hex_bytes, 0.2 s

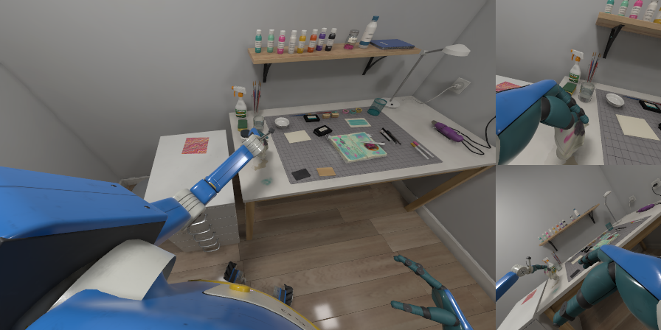R 399 531 44, -82 17 54, 54 -9 84, 96, tips 15 -12 123, 21 106 124, 4 106 125. L 87 549 639, 64 62 46, 58 0 -81, 0, tips 10 -57 117, 20 -38 121, 4 -69 124. Base. Head 20 50. Camera 1469, 0 77 64, 100 0 0

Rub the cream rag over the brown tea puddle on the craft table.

8008008008008008000008008008008008008008008008006978D3997800800800FFF800800800800800800800800800800800800800800
